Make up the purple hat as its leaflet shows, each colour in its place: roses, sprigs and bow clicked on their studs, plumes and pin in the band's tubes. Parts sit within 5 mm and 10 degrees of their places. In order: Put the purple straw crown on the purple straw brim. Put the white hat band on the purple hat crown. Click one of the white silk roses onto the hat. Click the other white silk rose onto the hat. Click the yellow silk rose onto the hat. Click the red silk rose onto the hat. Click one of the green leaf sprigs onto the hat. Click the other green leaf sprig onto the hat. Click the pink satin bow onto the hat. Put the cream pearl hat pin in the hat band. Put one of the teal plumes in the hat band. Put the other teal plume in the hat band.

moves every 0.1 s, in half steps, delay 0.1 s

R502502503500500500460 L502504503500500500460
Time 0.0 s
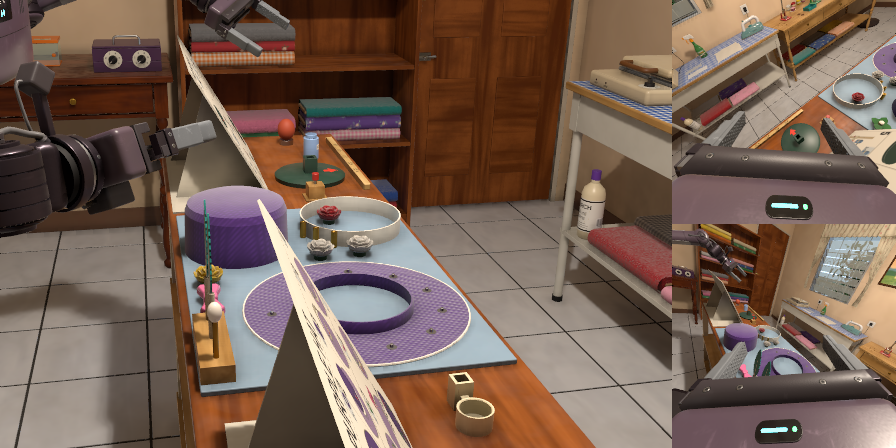C520 R455556468544507590584462462110e371498430 L468560680585550480460533414110e341546678

R504504514500500500460 L503506498497498499460
R505510532500500500460 L507508489493492500460
R507518557 L511510479489484502500
R508526579498500501460 L513514471485478502500
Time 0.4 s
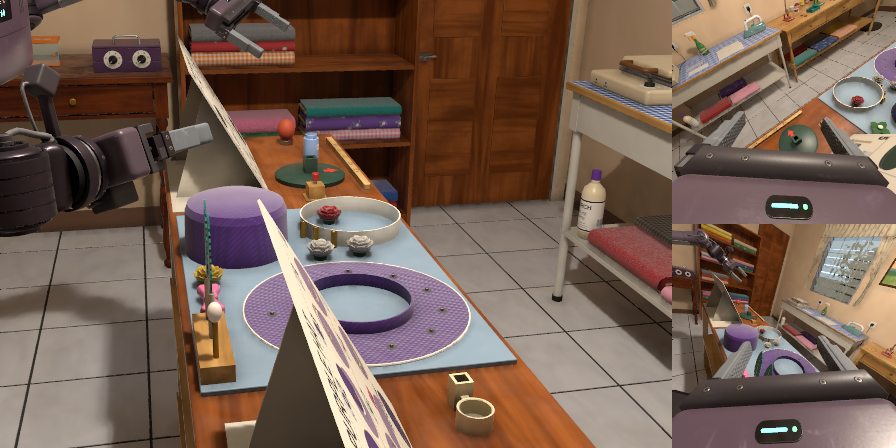C520 R455558472544507590584462462087e372498430 L469561678585549482464530412106e341547677

R509530595498500501460 L515520463480476503460
R509532602498502501460 L516522457478472502460
R511534603498504504460 L516524453477472505460
R514534604497506507460 L513526448479472508460
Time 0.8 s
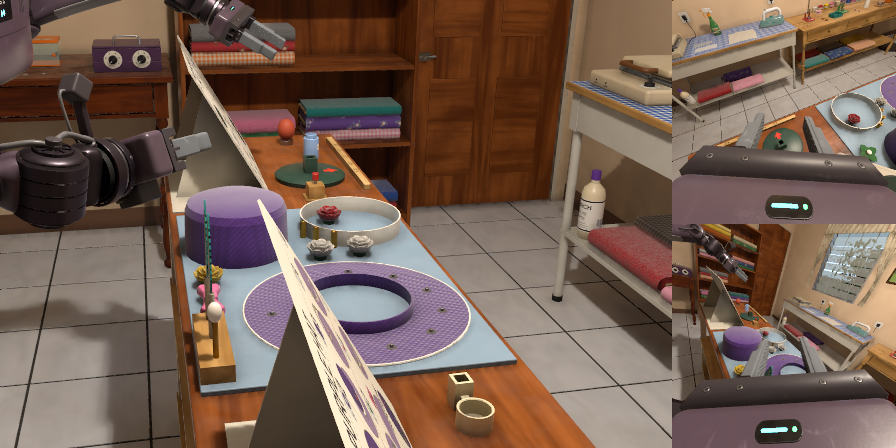C520 R457564493544507589584463461037e374499430 L471565669587549492482516403048e341552674

R516536600494510513470 L512530443480474512460
R521536595491516520500 L510534440480476517500
R521534581489522523500 L507538435480478521500
R521530562488524526500 L505540431481482523500
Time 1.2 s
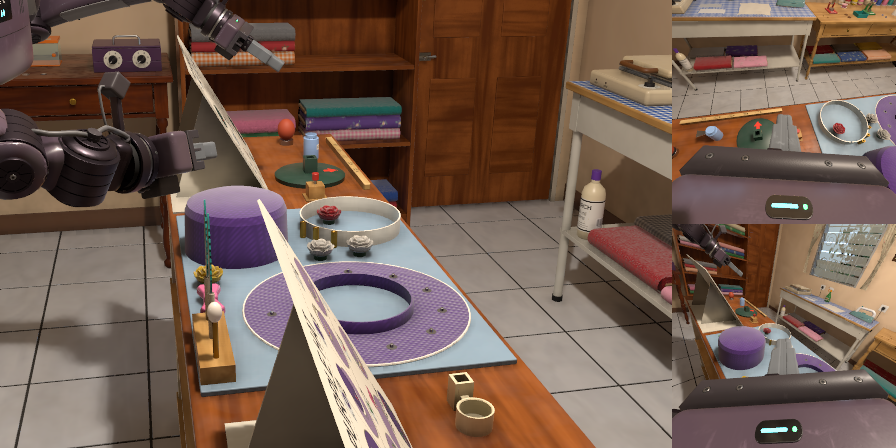C520 R460571514551516584584470455000e374508428 L473571655582558501501499400000e346552676

R520524544490522525500 L503536440484488524500
R515518528491518520500 L500530453489494523500
R511516522493514516500 L499528461492496521500
R511516522493514516500 L498526466494496520500
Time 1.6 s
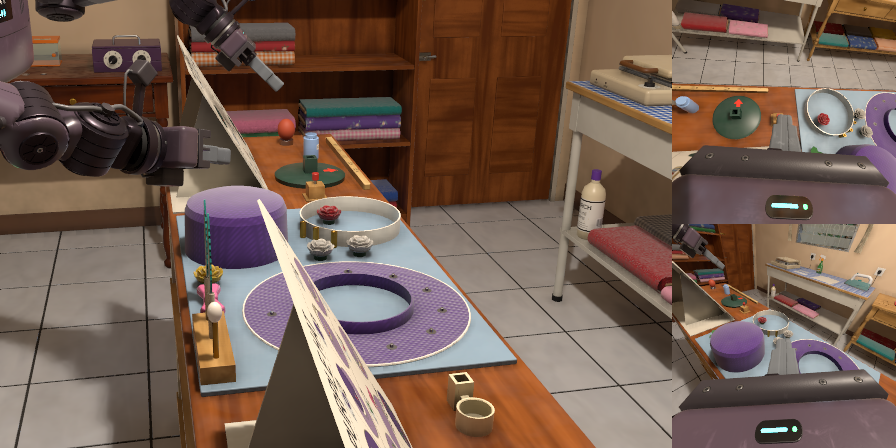C520 R464576522559531574581480444000e373517428 L473578642570571501511490401000e362542685

R511518522493514516500 L496526470492498521500
R511516522493514516500 L495526468492500521500
R511518522492514517500 L494526464492502521500
R512520523493516519500 L496528458493502523500e573542470
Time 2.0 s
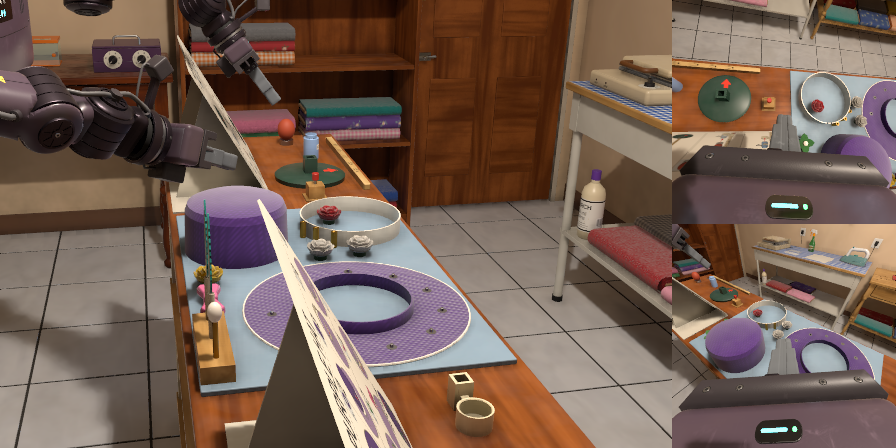C520 R465579527562542566576487437000e373526429 L472583634558581498514487402000e376539686

R512522523492518521500 L496532451493502527500e581510479
R512524523490520522500 L495532449492504529500e581472486
R511524522490520522500 L494530452492502529500e576452491
R509526523490520522500 L491532451493502530500e577456484
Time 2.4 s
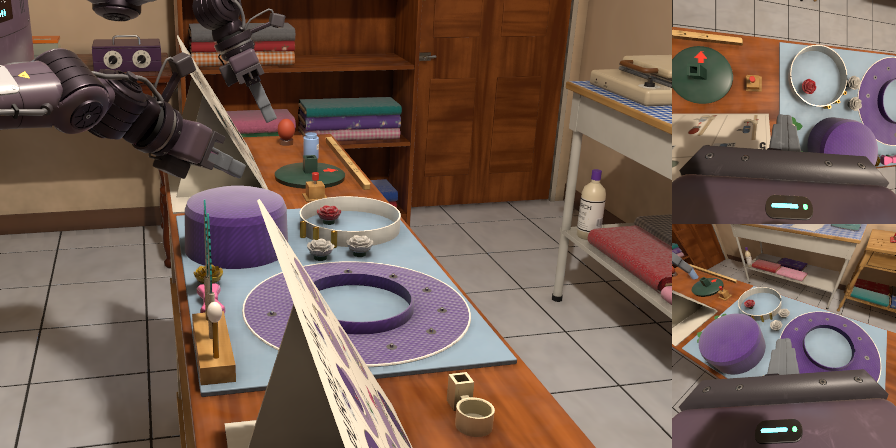C520 R467584531563556554568494427000e377541434 L470589623541591492515485402000e391541681

R508526525489520523500 L491536442492502533500e581464472
R508528525488522526500 L488540435492502533500e584470461
R510528524489524528500 L484540432499500526500e580480454
R507528524489524528500 L479540435508496514500e572486449
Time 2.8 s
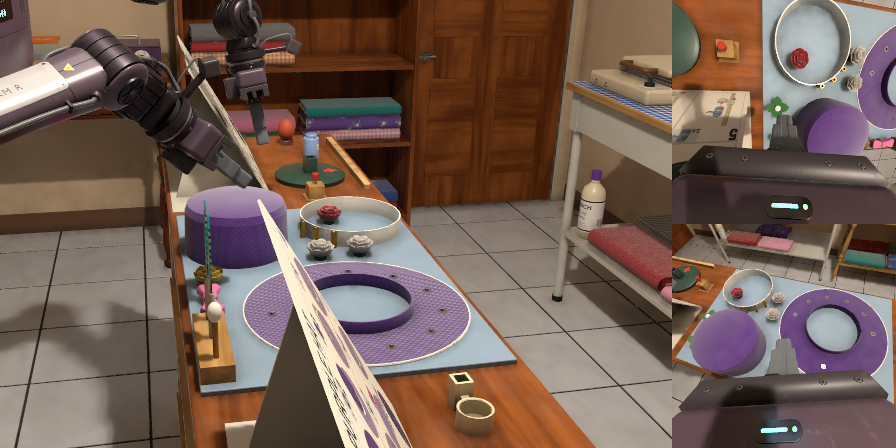C520 R469589536559571539556500417000e389555444 L468597609518598488518484403000e408532676

R506528525488522526500e581520568 L481528460516494495500e551480464
R504528526488522526500e590494562 L485514491519494481500e529472482
R502524527488522526500e596452542 L483512506519496477500e520478488
R503522524489520523500e595412522 L478518506515496479500e520486483
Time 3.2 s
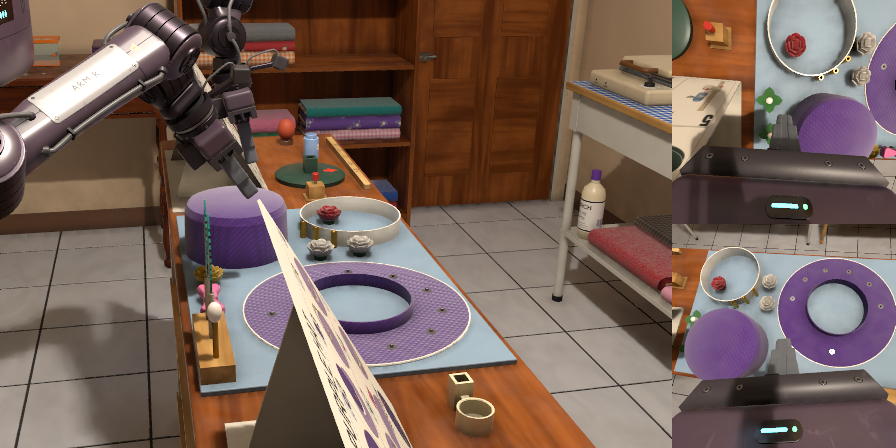C520 R470595541549584524541502409000e409560460 L463602602524597501522495403000e418528670

R504528518490520522500e584404519 L478522502511498484500e522490482
R504538518491522524500e568422531 L477524497e518490484
R503540517492518521500e547446535 L483520499502500499500e515492486
R502538515495510510500e523468519 L494512501e512496488
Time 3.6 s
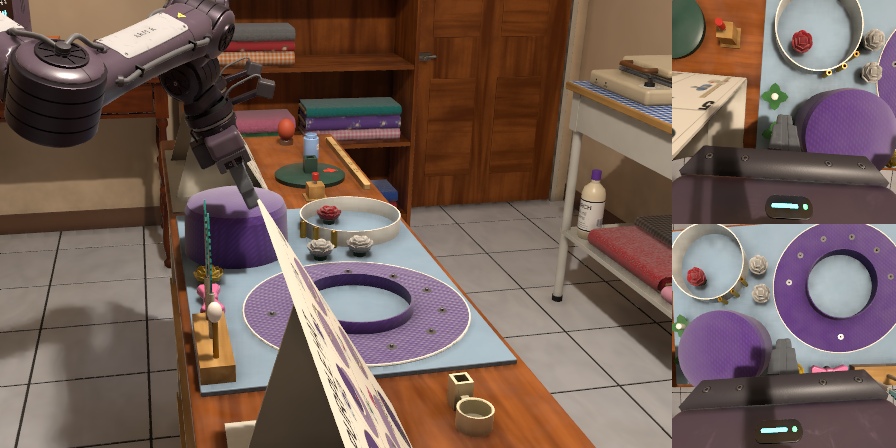C520 R470602545536593510525501403000e428542468 L458606602533594508523500403000e420525668

R499532510498504504500e507482500 L499506503500500500500
Re498494492
hold
hold
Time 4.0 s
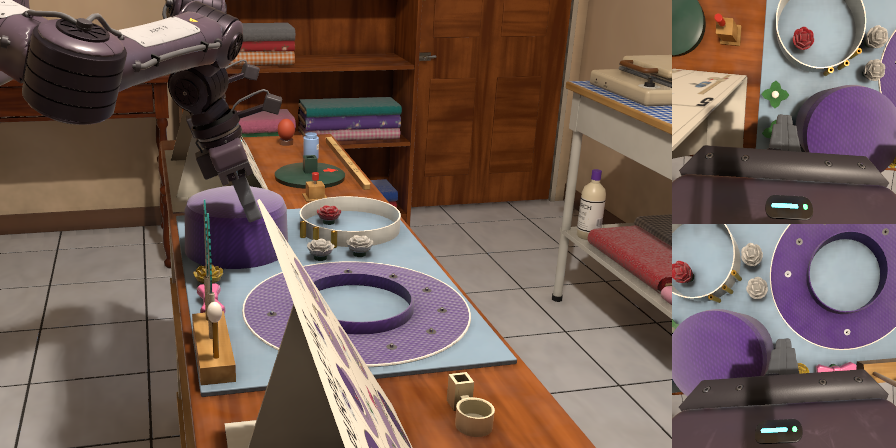C520 R470607546534594507522500403000e432538472 L457607602533594508523500403000e421524668

hold
R502502503
hold
R503504505 L503504505
R504504507
L505504504
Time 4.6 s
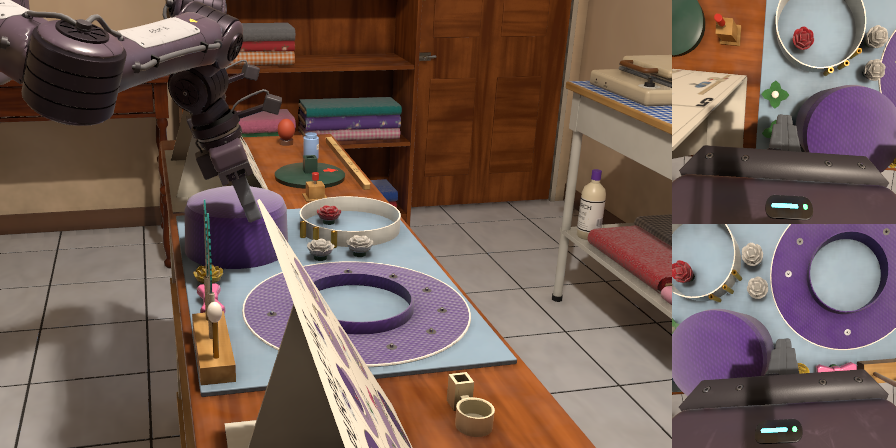C520 R470607546534594508522500403000e432538472 L457607602533594508523500403000e420524668

L504504502
hold
hold
R501514502e495496489 L502514499e513498487
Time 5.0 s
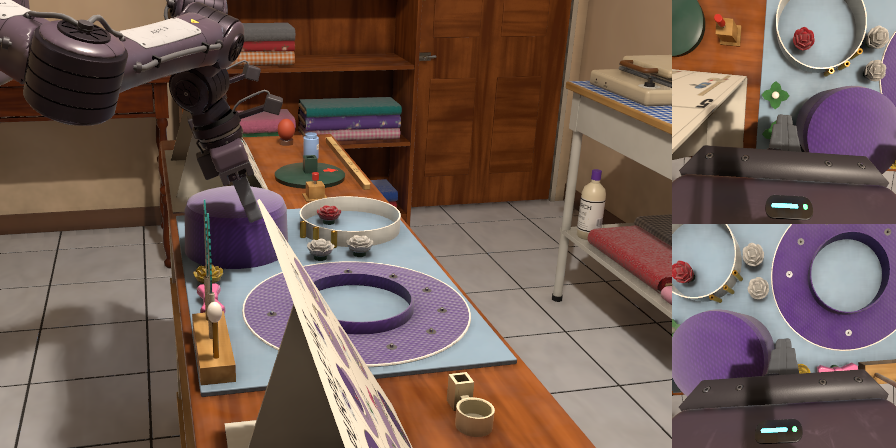C520 R470607547534594508522500403000e433538472 L458607602533594508523500403000e420524668

R502532503e498492489 L503532493e521496480
R500546504e497500490 L504546488e524506474
R500554504 L505554485e521520473
R500548507 L504548488e516524476
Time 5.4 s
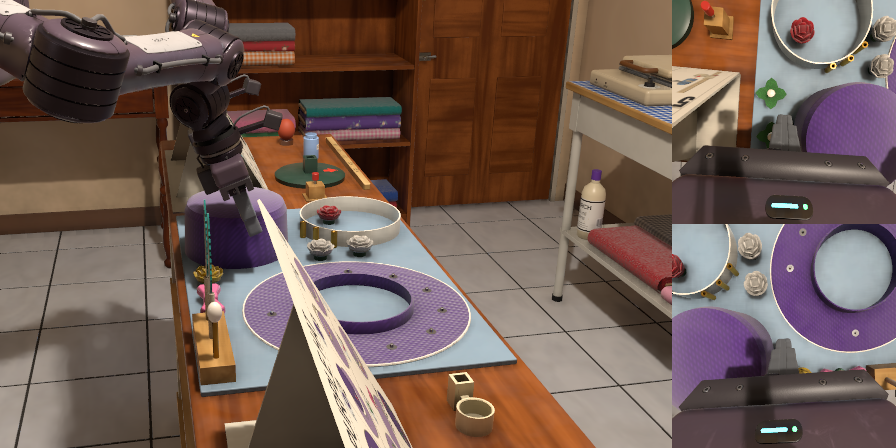C520 R470614547533594507522500403000e433538472 L458614600533594508523500403000e423525665

R500536507 L503536493e512518481
R499520510 L503524493e513510483
R498510513 L505510492
R500504512 L505502492
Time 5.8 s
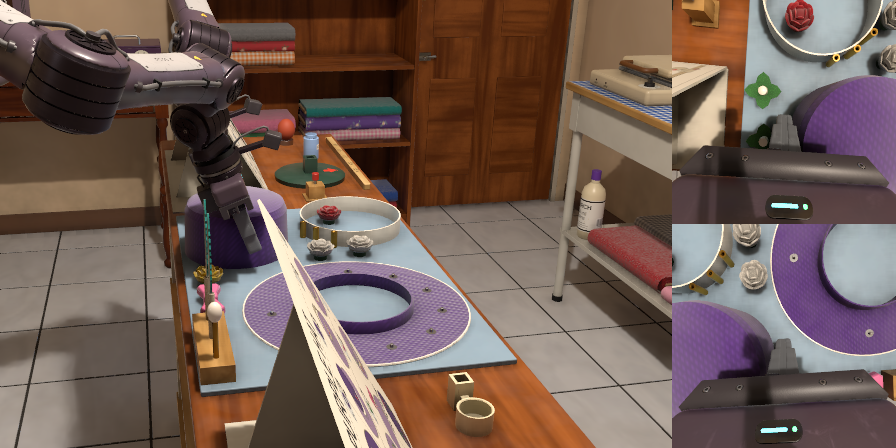C520 R470620549534594508523500403000e432541474 L458621598533594508523500403000e425528662

R501502509 L504502495
R501492506 L503494498
R501478506 L502480499
R502462503 L505462497
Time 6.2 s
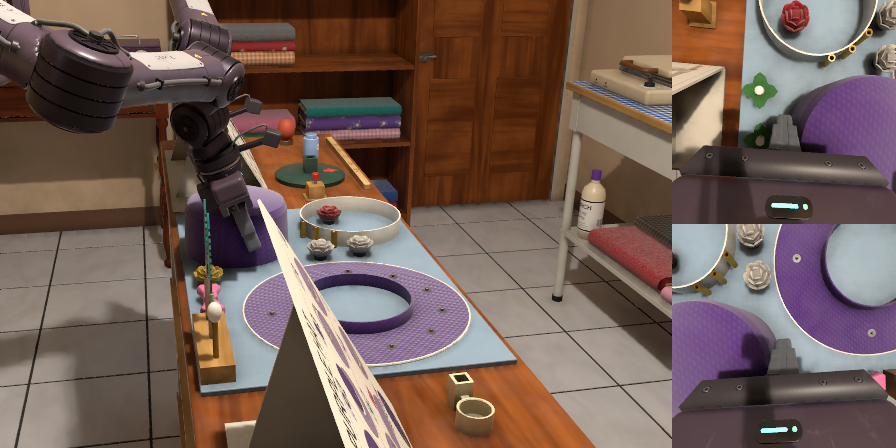C520 R470619550534594507522500403000e433541475 L459619597533594508523500403000e426528661

R506450499e505470485 L509450495e519460486
R522456482e505454474 L525458475e537442461
R542476458501502502500e494460459 L547476455500504500500e549454438
R555490441501506502500 L565490437500506500500e546480422
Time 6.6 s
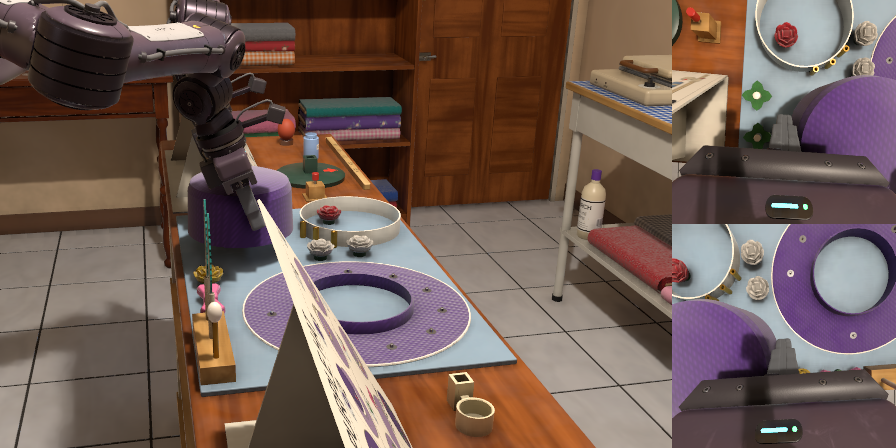C520 R473610547534594507522500403000e434534473 L462610593533594508522500403000e429520658

R562498432 L572498430500504500500e543496417
R563500434500504500500 L572500430498504501500
R563500434500506500500 L571502431498506501500
R561500435500506500500 L569502432499506498500
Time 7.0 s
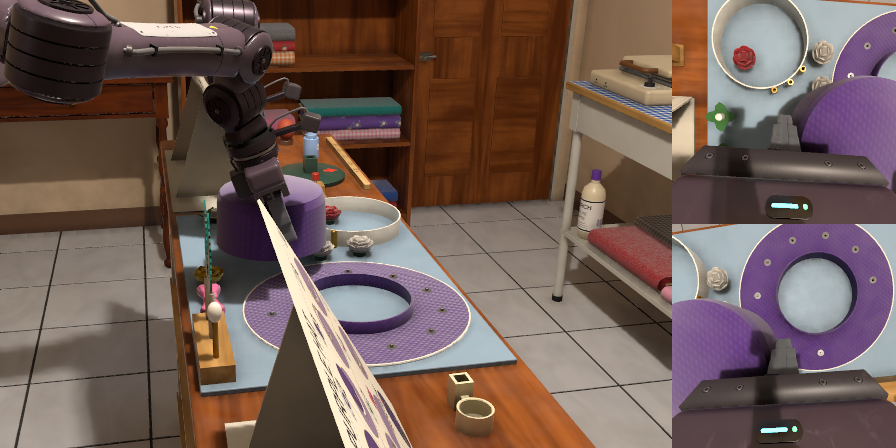C520 R486609531533594506518500402000e431531465 L478609577533594506519500402000e437518643

R563500434500506500500 L571500431499506498500
R562502432 L571500428
R562502432499504498500 L569502430500504500500
R562502432499506498500 L568502431500506500500
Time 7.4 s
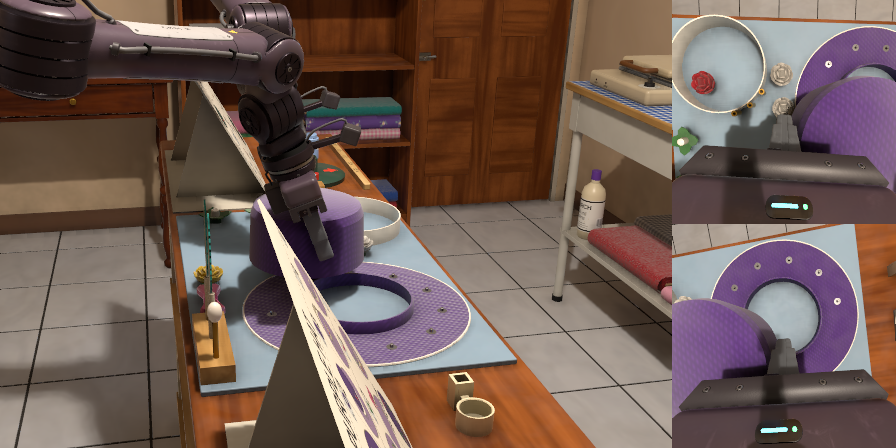C520 R499609515534594505515500401000e428529460 L493609561533594505515500401000e442520625

R559502436500506500500 L567500433499506498500
R553504444498504501500 L561504442499504498500
R543508455500504500500 L551510453499504498500
R529514471 L535516469
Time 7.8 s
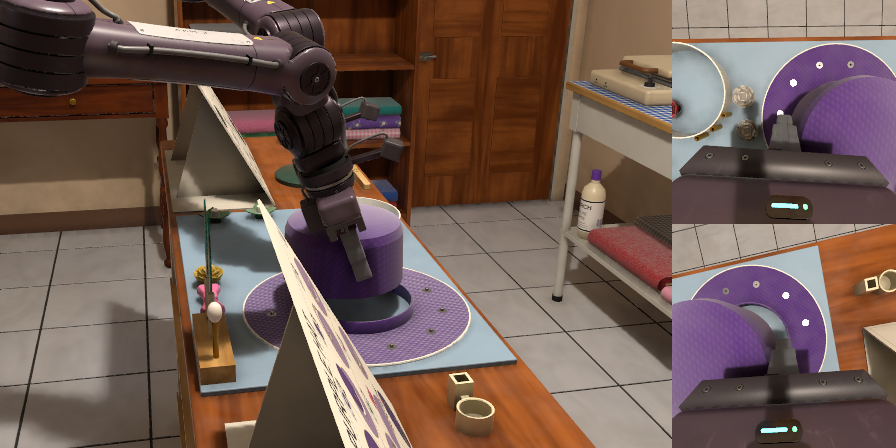C520 R511610501534594504511500401000e429527460 L506610547533594504511500401000e441521604

R516520488 L517518485
R506516499 L505514497
hold
L500502504
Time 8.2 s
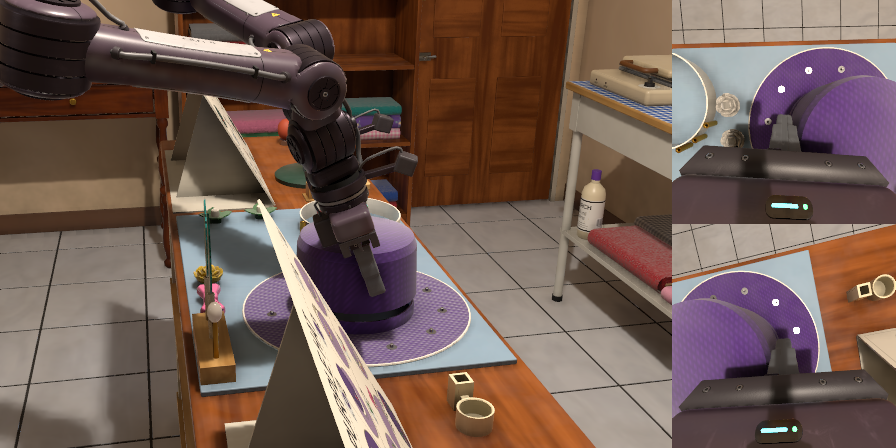C520 R514612497534594504510500401000e429528461 L510613543534594503510500401000e439525594

hold
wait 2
L499502503
L498502504
hold
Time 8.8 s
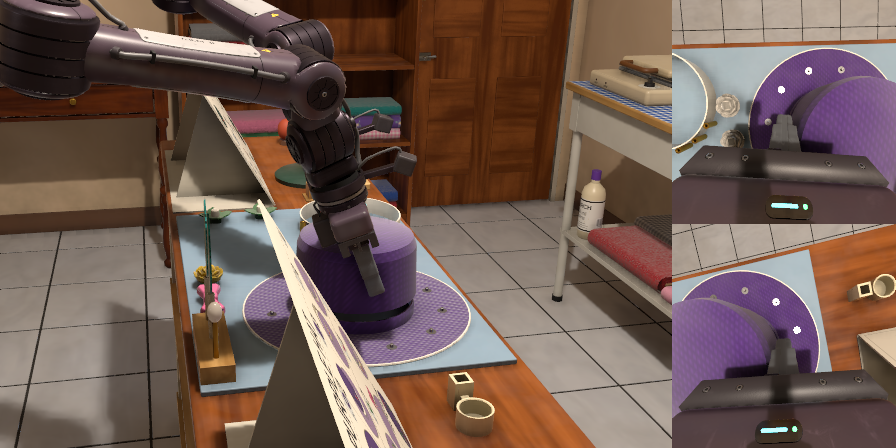C520 R514613497534594504510500401000e429528461 L510613543534594503510500401000e439525593

hold
R507508503 L502506503
R510514501 L504512502
R507518503 L503516501
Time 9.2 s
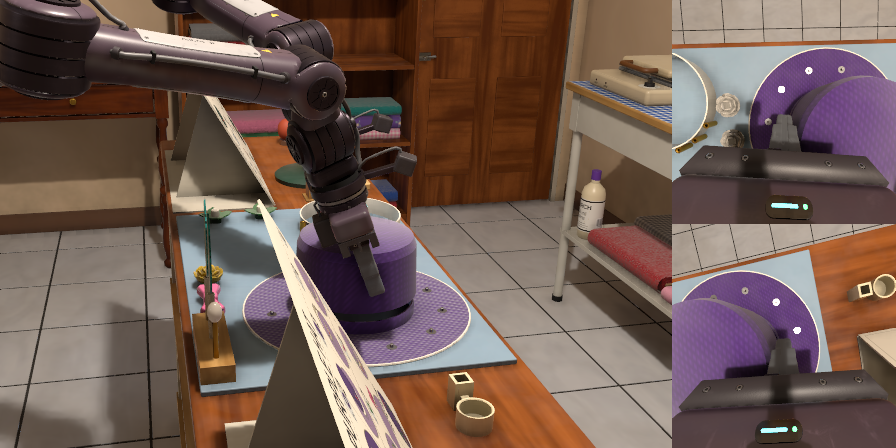C520 R515613498534594504510500401000e429529461 L510613543534594503510500401000e439525593

R503518505 L501518502
R502518503 L498520501
R502518503 L497518502
R500522504 L497522502
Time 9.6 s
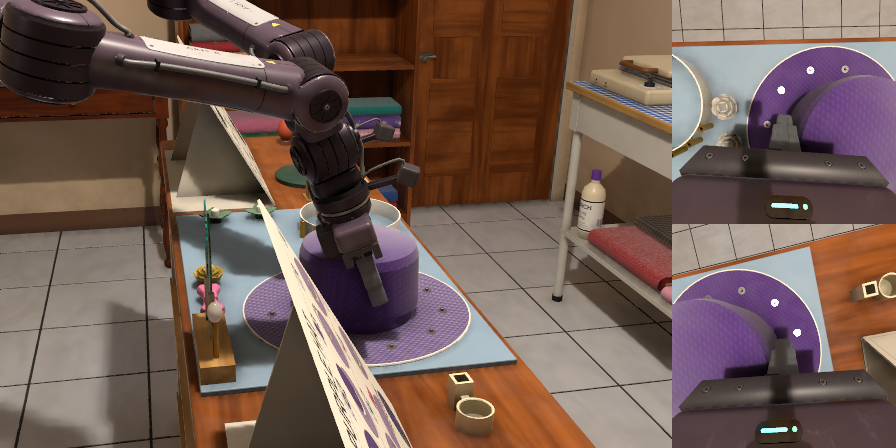C520 R515616497534594504510500401000e430530463 L511616543534594504511500401000e437527591

R502522503 L499522503
R501520502 L499520503
R501516502 L499518505
R501510502
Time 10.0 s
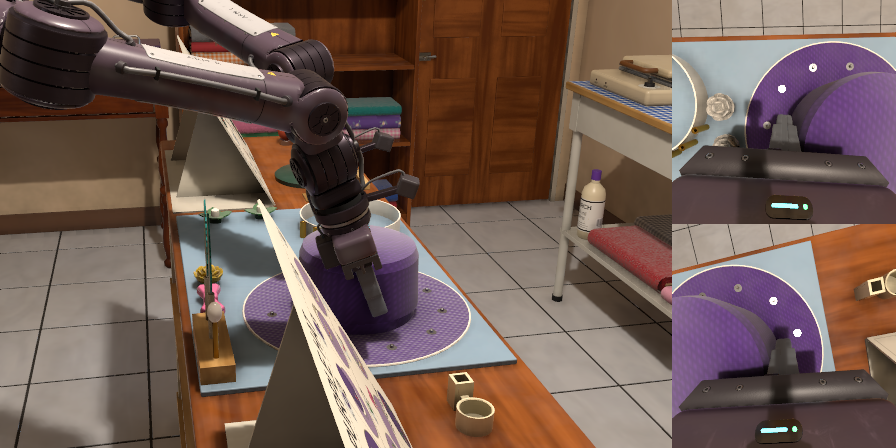C520 R515620497534594504510500401000e430532463 L511620543534594503510500401000e436529590

hold
hold
hold
R502502496 L496502509
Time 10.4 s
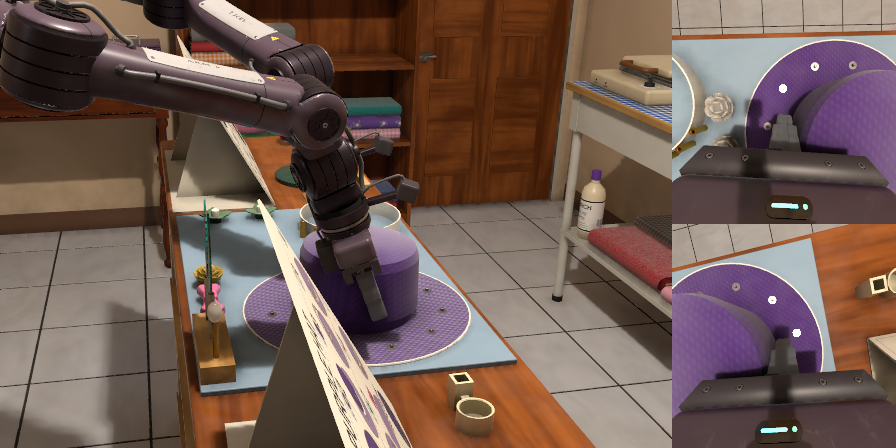C520 R515621497534594504510500401000e430532464 L511621543534594503510500401000e436530590

R503500489 L496500516
R504498484 L499496522
R505496485 L499496522
R504496491 L498498515
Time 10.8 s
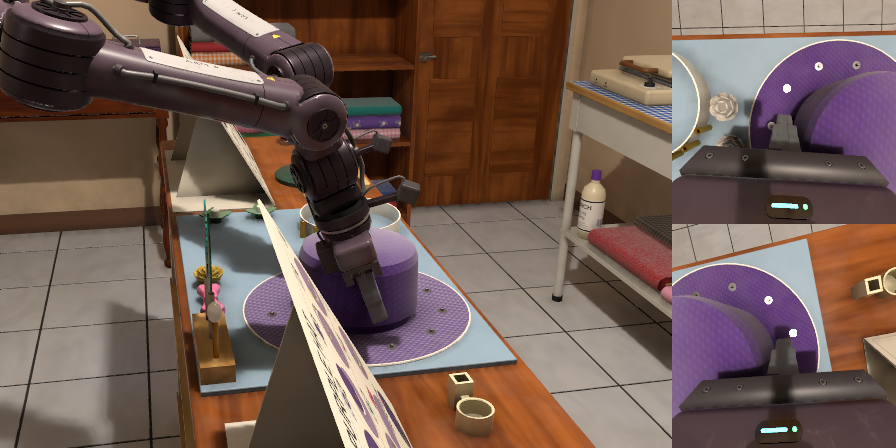C520 R516621495534594504510500401000e429532463 L510621546534594503510500401000e438529594

hold
R501502502 L499502503
hold
hold
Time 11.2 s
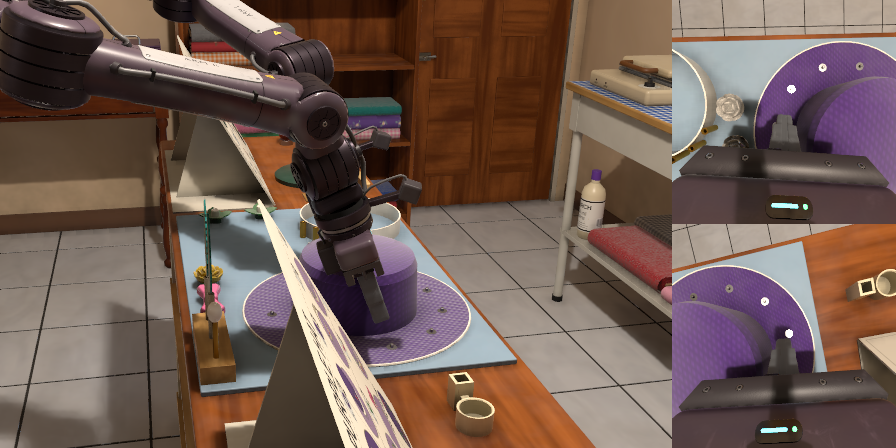C520 R516620493534594504510500401000e429531462 L510620547534594503510500401000e439528596

R501502502
R501492502 L499492505
R502474499 L500476507
R502452496 L501458509
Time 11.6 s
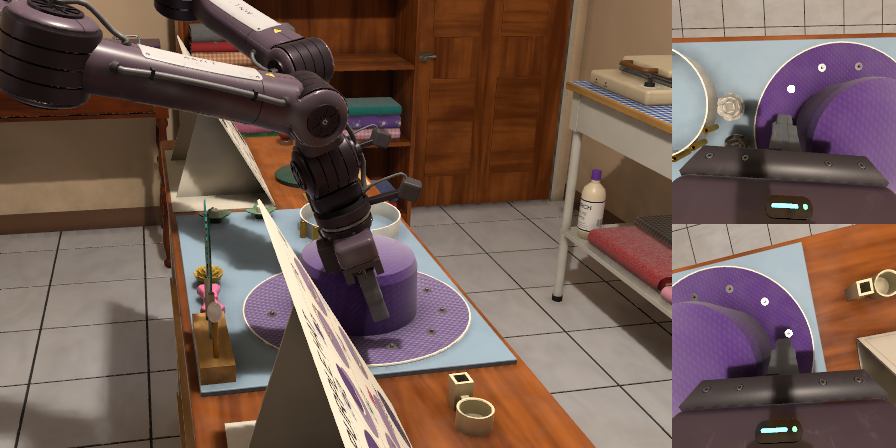C520 R516618493534594504510500401000e429531462 L510618547534594503510500401000e439528597

R501432497 L499438510
R500430519498494501540 L493432527
R497446560498484501540 L487442555502500499500
R496466594500478500540 L482460579501500497500
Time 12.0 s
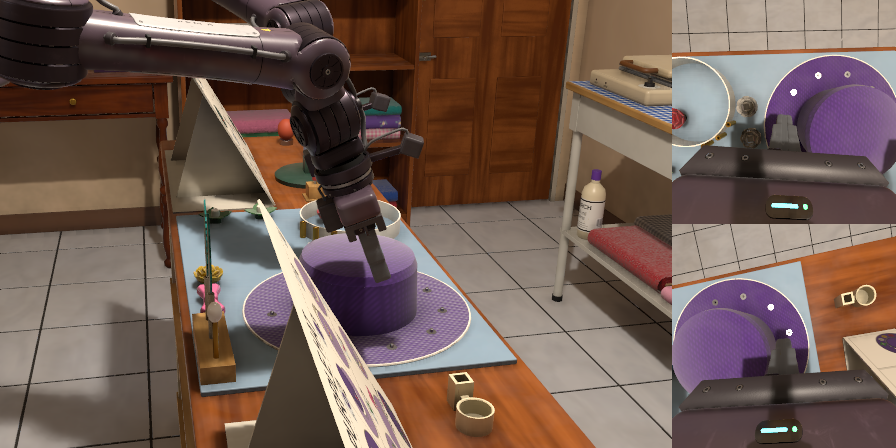C520 R515604495534594505514500401000e429525459 L509605551535594503510500401000e442520605

R496480608500476500540 L479476592500500496500
R494490609500474500540 L478484598500500496500
R491494608502472499540 L477488596501500495500
R486500607502472499540 L477488596501500495500
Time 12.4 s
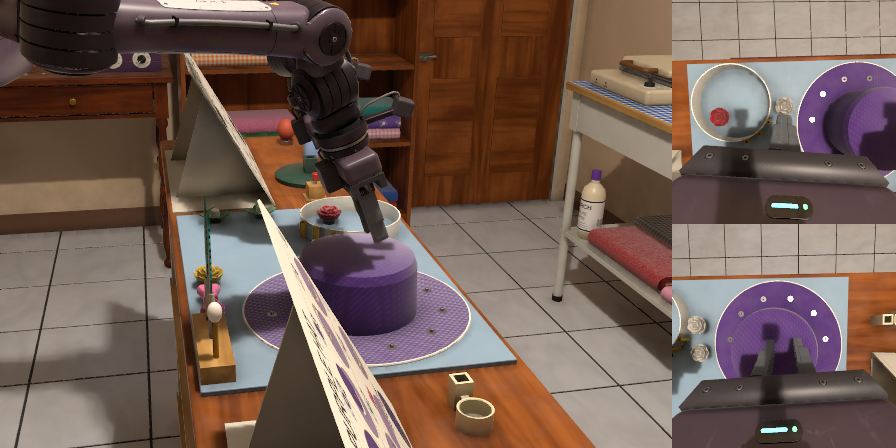C520 R514600519533594511533500405033e434524467 L504599572539592504510500401000e442515629

R481506607502472499540 L475490597501500497500
R476512606500472500538 L476490599501500497500
R470516605500472500500 L478488598501500495500
R466522602502474499500 L478488598501500495500e453484573
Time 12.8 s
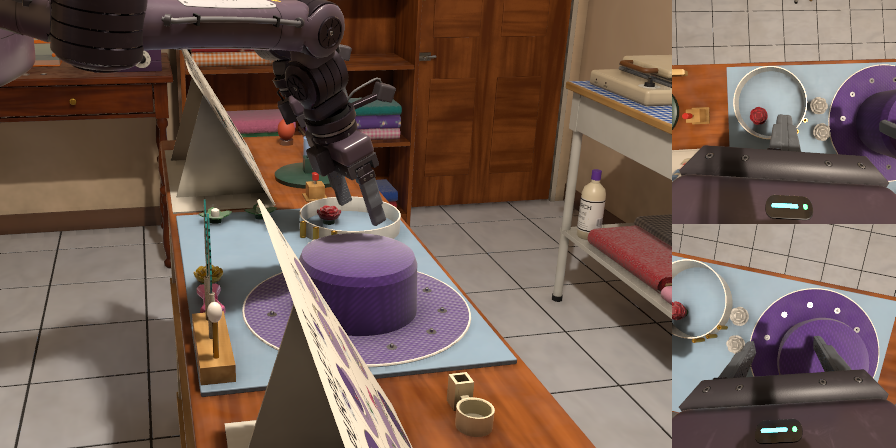C520 R509601542530593519552500415091e438525477 L498595593542590504510500401000e434513650

R462530598502474499500 L477488596500500496500e451484570
R457534594502474499500 L478488595500500496500
R457534594502474499500 L477488596501500495500
R459538591500474500500 L477490593501500495500
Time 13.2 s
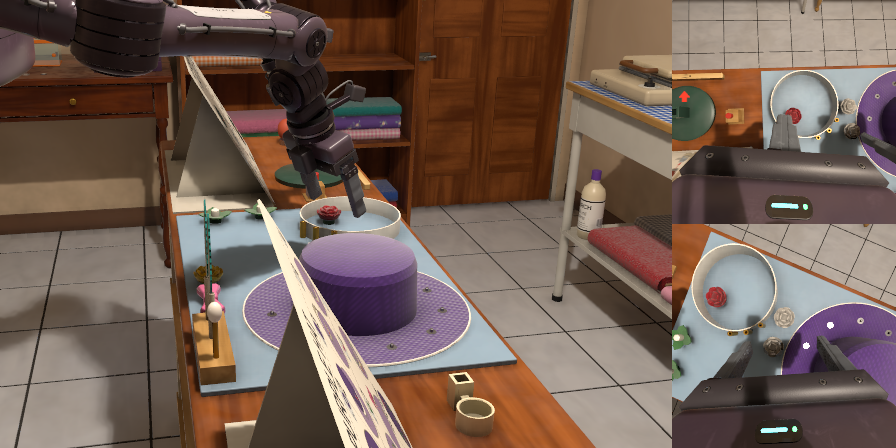C520 R500607564527593525568500427093e441528487 L493592614546588505510500401000e421510668

R461542582500476500500 L480490587500500496500
R472540562502484499500 L484494570501500497500
R488538531502492499500 L490496548
R499530510 L495500526500500500500
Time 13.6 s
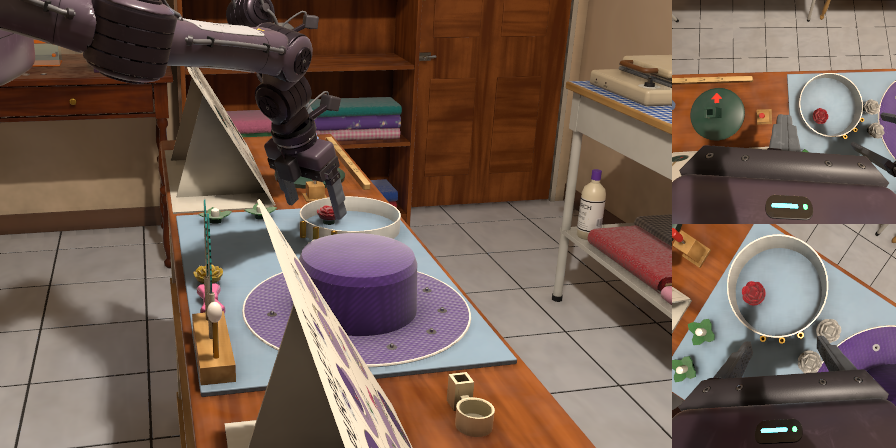C520 R492615580523593529579500438093e441533498 L488589631549587505510500401000e406511680

L502502511
L502504503500500500500
hold
hold
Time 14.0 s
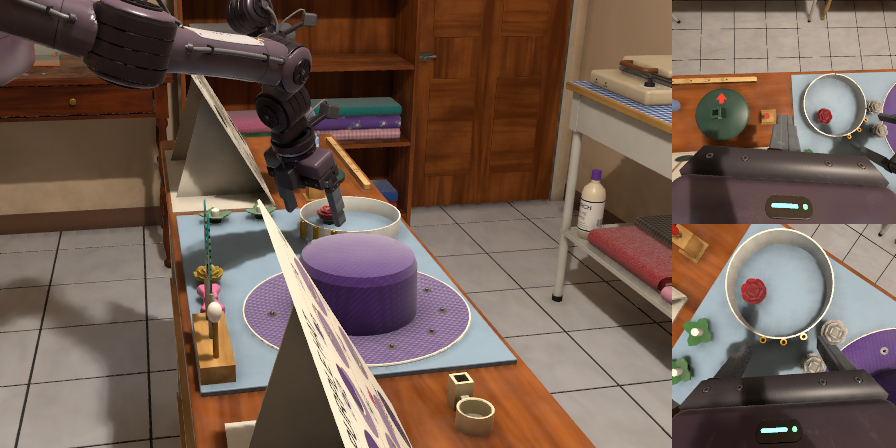C520 R492617580523593530579500439093e441534499 L488589633550587505510500401000e403511682

hold
hold
R503504501 L504504502
L505504501
hold
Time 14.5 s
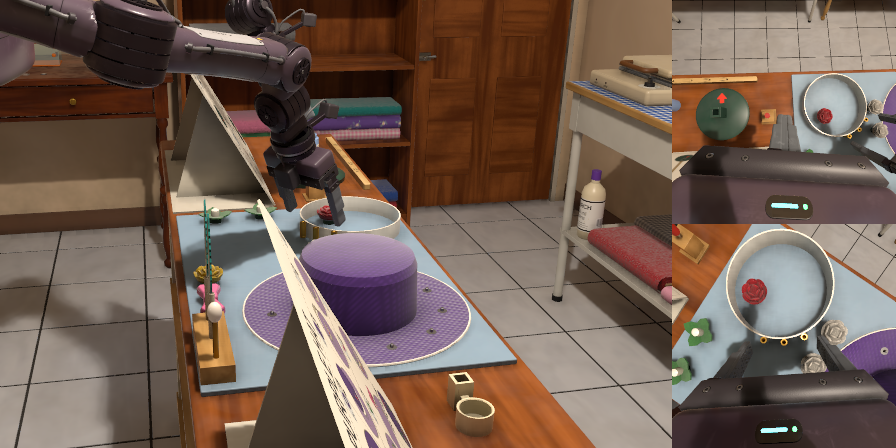C520 R492617580523593530579500439093e441534499 L488589633550587505510500401000e403511682

hold
hold
R502516503
R503532505
R504538507 L502504503
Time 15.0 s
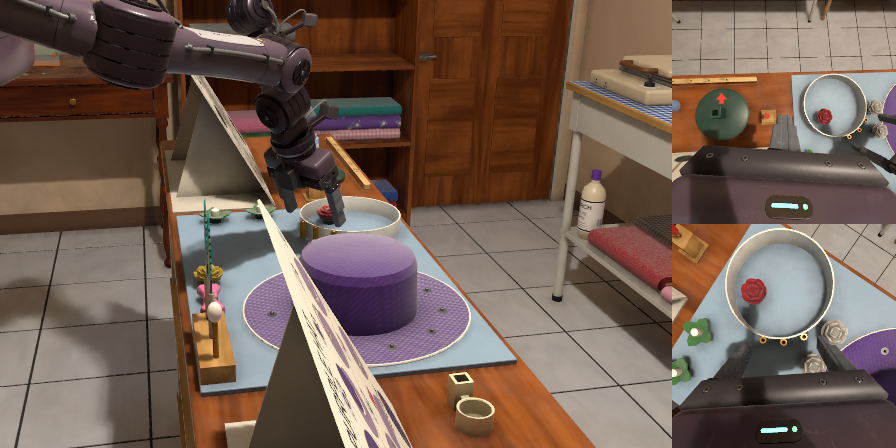C520 R492619580523593530579500439093e441535499 L488589633550587505510500401000e403511682

R507536507
R504532507
R503526505500500500475
R504516502
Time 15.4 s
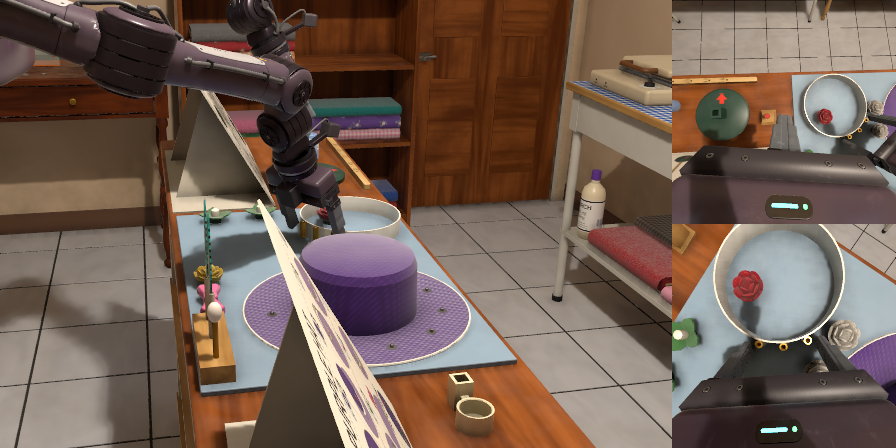C520 R493626581523593530579500439093e440538502 L488589633550587505510500401000e403511682

R504508502
hold
R501504502
hold
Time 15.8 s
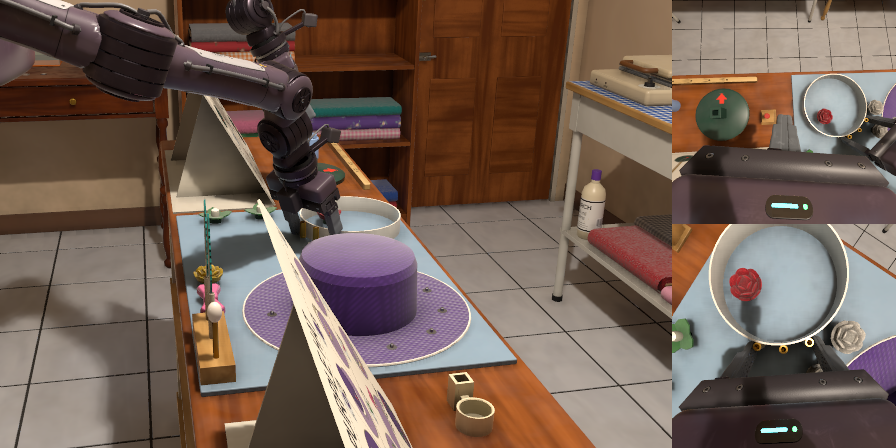C520 R493628581523593530579500439078e439539503 L488589633550587505510500401000e403511682

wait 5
R503506501
hold
hold
R503488501
R503470501
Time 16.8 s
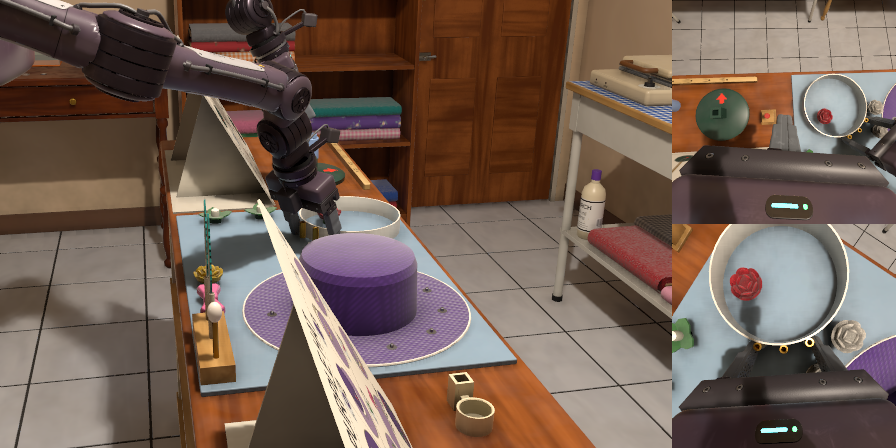C520 R493628581523593530579500439077e439539503 L488589633550587505510500401000e403511682

R504456502
R503452501498502501500
R502454492498512501500
R503460482500522500500
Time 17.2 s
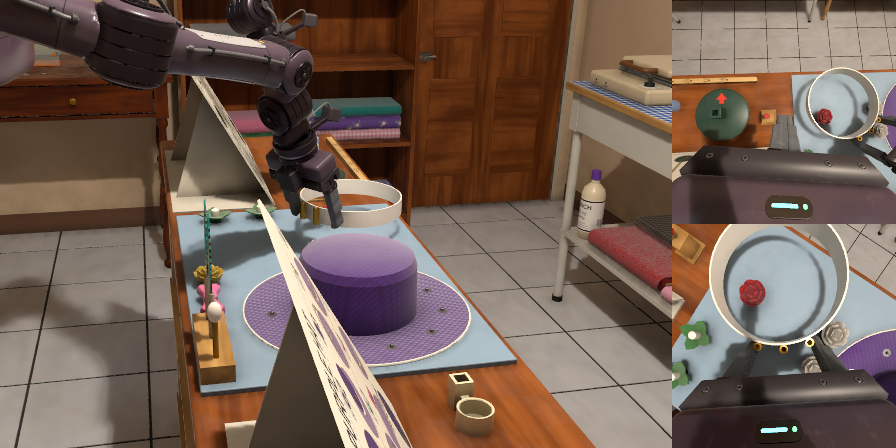C520 R493617580523593529578500437077e441535500 L488589633550587505510500401000e403511682

R502470473500530500500
R504474467500536500500
R504478467500538500500
R503480466500536500500
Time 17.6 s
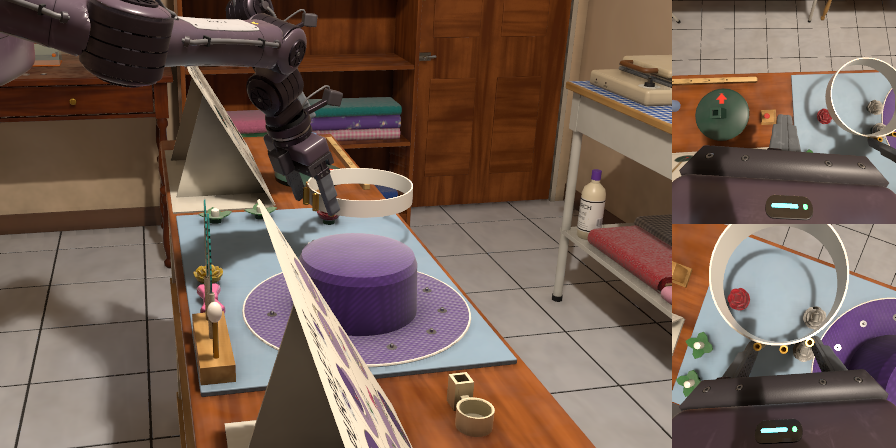C520 R493611574529593524563500422077e441533494 L488589633550587505510500401000e403511682

R503482466500536500500
R503484466498536501500
R501486464498536501500
R501486464500538500500
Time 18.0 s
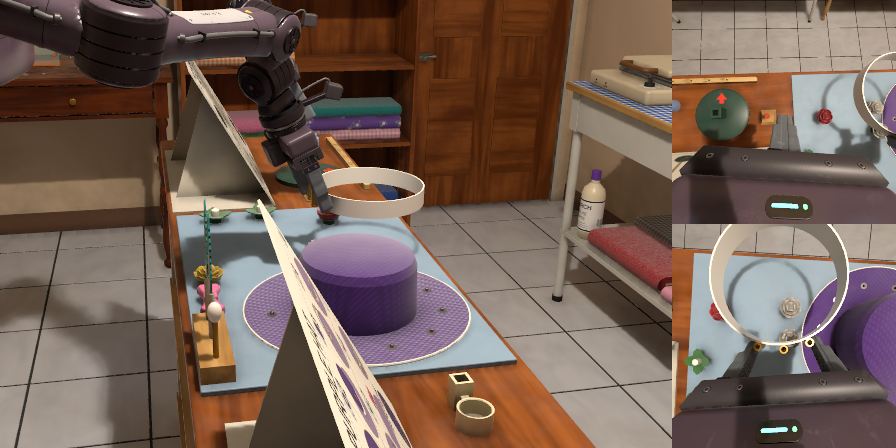C520 R493605565535593513535500406077e440532491 L488589633550587505510500401000e403511682

R500488465500536500500
R501490464500536500500e501486486
R501494464498536501500e504470488
R501496464498536501500e506462491
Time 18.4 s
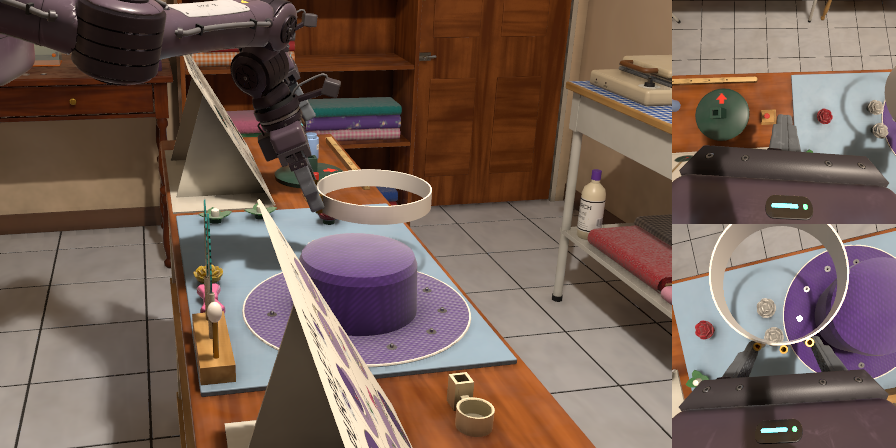C520 R493602556538593503507501400077e440531488 L488589633550587505510500401000e403511682

R500496465500538500500e505460490
R499498463500538500500e504462491
R498500462500536500500e502462496
R498502462498536501500e503462493
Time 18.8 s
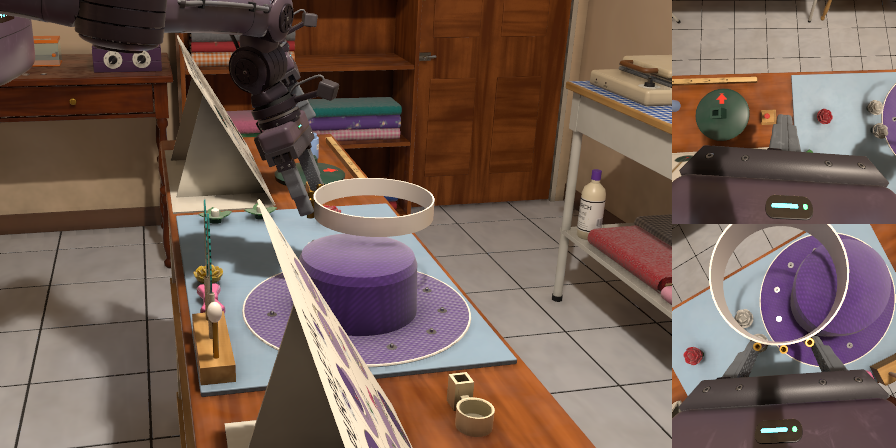C520 R492601548537593492478501402077e442523488 L488589633550587505510500401000e403511682

R499504463498536501500e503462501
R499506463500536500500e502466499 Le506498499
R500506465500536500500e501474497
R499506468500532500500e500480496
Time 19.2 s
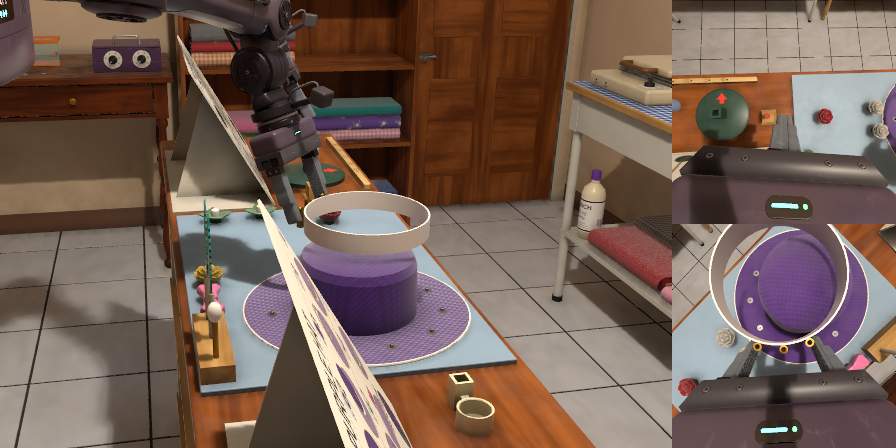C520 R491602540534593484455500411077e443515489 L488589634550587505510500401000e403511682

R500506477500524500500e500484496
R501506486500514500500e501492495
R501504495498506501500e499496494
Re499496494
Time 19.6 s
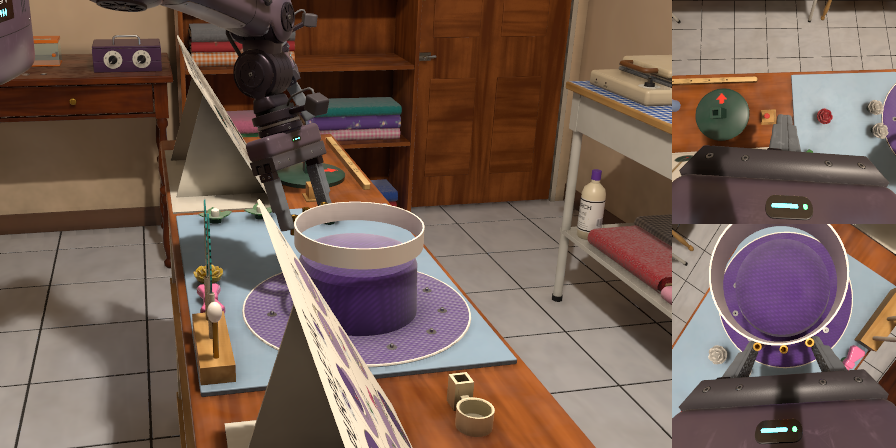C520 R491603534530593477439501421077e443511490 L488589633550587505510500401000e403511682

hold
R501502502499500498500
hold
hold
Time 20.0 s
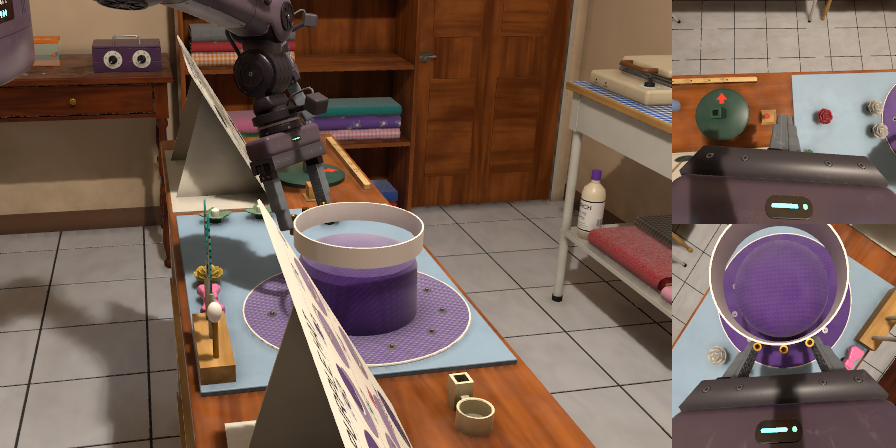C520 R490603534530592477439500421077e443511490 L488589633550587505510500401000e403511682

R504514500
R505526497e502500499
R504532500e500492504
R503532501 Le505496497
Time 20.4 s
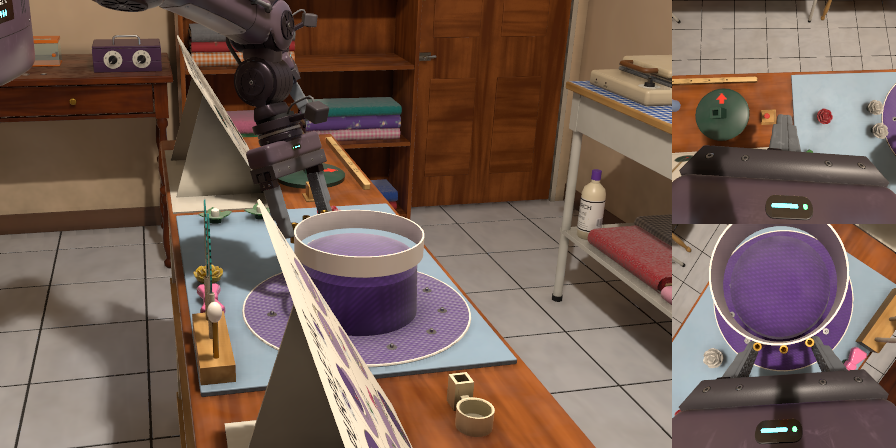C520 R491606533530592476438500421077e443511491 L488589633550587505510500401000e403511682

R499540503
R501550502
R503556501
R504554502e498538497
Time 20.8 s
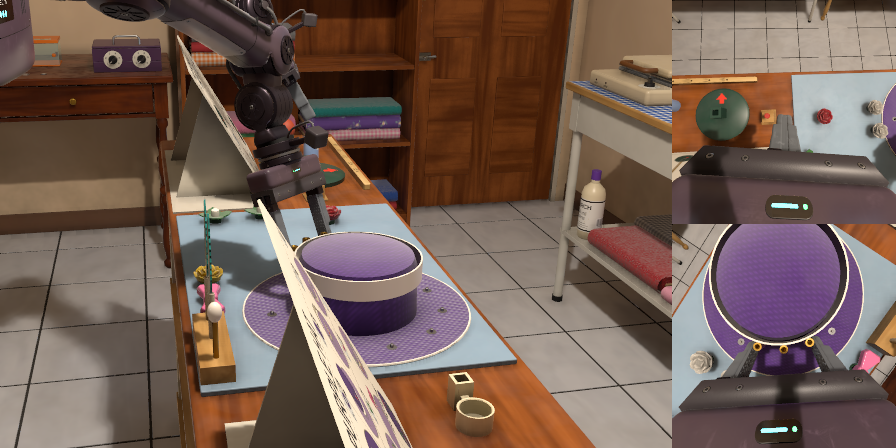C520 R491616533530592477439500421077e443514493 L488589633550587505510500401000e403510682

R502550503e497538499
R501542502
R501530502
R501520502
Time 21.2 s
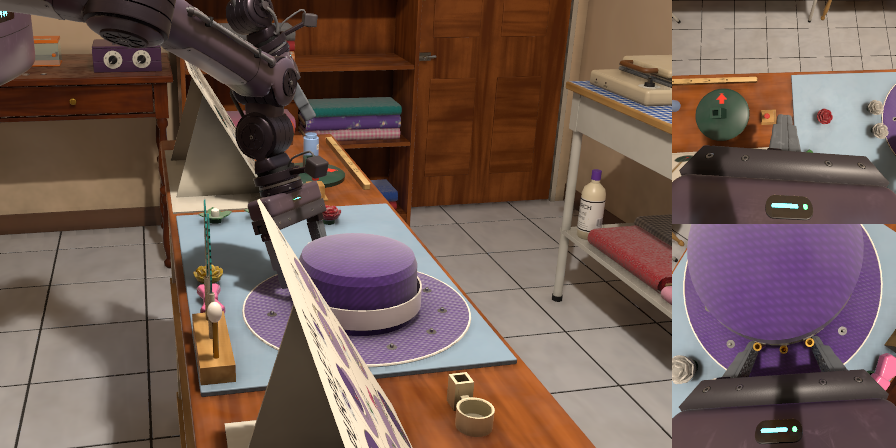C520 R491625533530592477439500421077e443522495 L488589633550587505510500401000e403510682

R504512502
R504506502
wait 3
R500502504500500500512
R500504504
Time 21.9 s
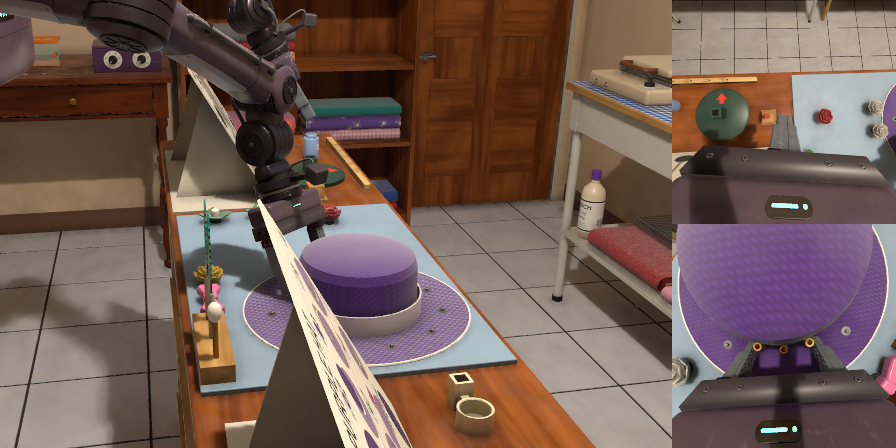C520 R491627533530592477439500421077e443523496 L488589633550587505510500401000e403510682

hold
hold
R503504501
hold
